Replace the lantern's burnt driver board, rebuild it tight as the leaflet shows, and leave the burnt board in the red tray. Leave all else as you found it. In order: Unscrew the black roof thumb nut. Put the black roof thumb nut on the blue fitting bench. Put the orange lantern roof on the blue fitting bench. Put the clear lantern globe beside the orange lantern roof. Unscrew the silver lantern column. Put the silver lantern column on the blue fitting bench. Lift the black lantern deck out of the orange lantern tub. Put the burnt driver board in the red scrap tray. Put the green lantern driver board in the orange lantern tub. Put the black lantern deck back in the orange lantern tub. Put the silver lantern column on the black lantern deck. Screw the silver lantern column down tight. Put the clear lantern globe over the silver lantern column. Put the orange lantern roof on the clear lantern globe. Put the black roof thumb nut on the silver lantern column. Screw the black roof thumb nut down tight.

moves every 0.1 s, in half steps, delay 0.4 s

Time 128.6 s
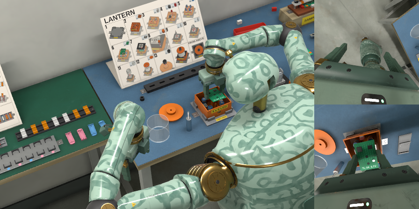C545 R530848608500600500591500541055e600797630 L462813501500600500546500589110e447777433

hold
R499502498
R500502500
R500502500500502500500
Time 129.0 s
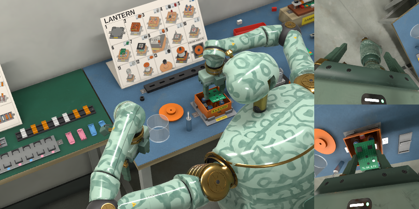C545 R530848607500600500591500541055e599796630 L462813501500600500546500589110e447777433

R503502500
R502502499500500500500
R499502498
hold
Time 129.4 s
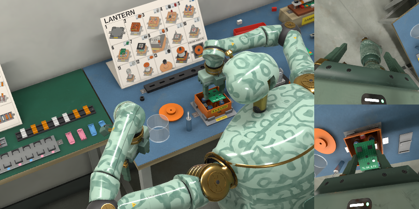C545 R530848607500600500591500541055e599797630 L462813501500600500546500589110e447777432

R497502500
R496502498
R496502498
R496502498
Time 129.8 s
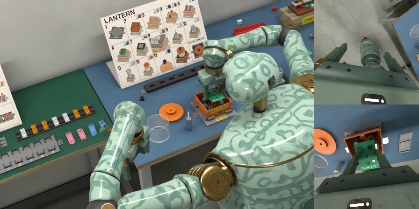C545 R530848607500600500592500540055e599797630 L462813501500600500546500589110e447777432

R497500500
R498502501
R500502503
hold
